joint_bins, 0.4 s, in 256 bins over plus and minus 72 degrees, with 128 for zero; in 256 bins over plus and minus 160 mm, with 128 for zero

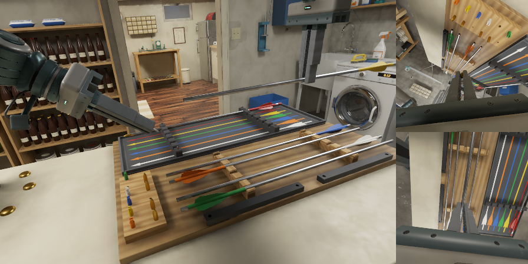R joints 126 62 -109 108 -70 97 -33, 524 -391 247, 0 0 -100, 98 -22 0, 8. L joints 111 28 -121 86 -13 52 135, 632 -5 196, -19 -76 -62, 86 18 -49, 7. Torso joints 711. Base. Camera 202 128 373, 78 -47 -42, -54 -84 -7

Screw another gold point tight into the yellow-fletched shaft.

133 129 128 128 132 133 128 0 124 135 126 134 165 130 174 1 128 128 128 128
